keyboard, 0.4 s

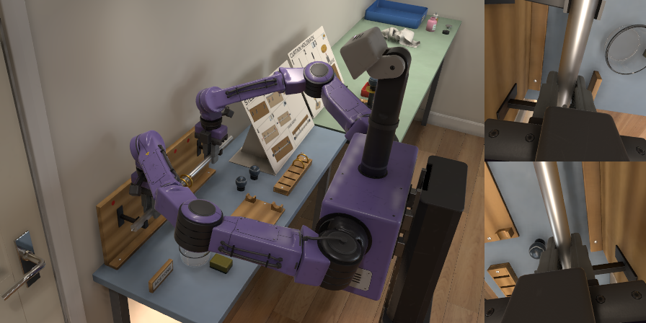R -65 928 1410, 0 100 0, -89 0 46, 17. L -213 923 1122, 0 100 0, 89 0 -46, 21. Base. Camera 1073, 2 55 83, 100 -4 0

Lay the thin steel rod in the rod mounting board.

R> a1 r1 s3 x16 L> x21
